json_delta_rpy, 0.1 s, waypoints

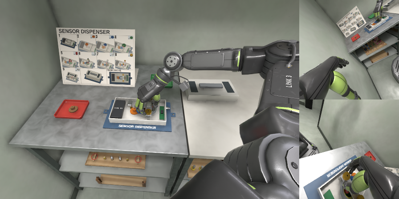R 412 -279 877, 1 0 -100, 22 97 0, 30, tips 15 24 125, 24 68 125, 6 69 126, -10 40 66, -21 39 59. L 267 414 1075, 0 0 -100, -85 53 0, 96, tips 15 12 123, 21 -106 124, 4 -106 125, -13 -107 122, -28 -104 102. Base. Head -36 45. Camera 86 -47 1341, 57 -41 -71, -59 -81 0

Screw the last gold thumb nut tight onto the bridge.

{"right": {"position": {"x": 1.0, "y": 1.9, "z": 0.2}, "rotation": {"roll": -0.6, "pitch": 0.1, "yaw": 46.5}, "grip": 0.30, "thumb": {"thumb_x": -0.4, "thumb_y": 0.8, "thumb_z": 0.0}, "index": {"index_x": 0.0, "index_y": 0.2, "index_z": 0.1}, "middle": {"middle_x": 0.0, "middle_y": 0.2, "middle_z": 0.1}, "ring": {"ring_x": 0.0, "ring_y": 0.1, "ring_z": 0.5}, "little": {"little_x": 0.4, "little_y": 0.2, "little_z": 0.1}}, "left": {"position": {"x": 0.7, "y": 0.1, "z": 0.2}, "rotation": {"roll": 0.1, "pitch": -0.3, "yaw": 0.4}}, "base": {"forward": -0.1, "left": -0.2, "turn_left": 0.0}, "head": {"pan": 0.1, "tilt": 0.0}}
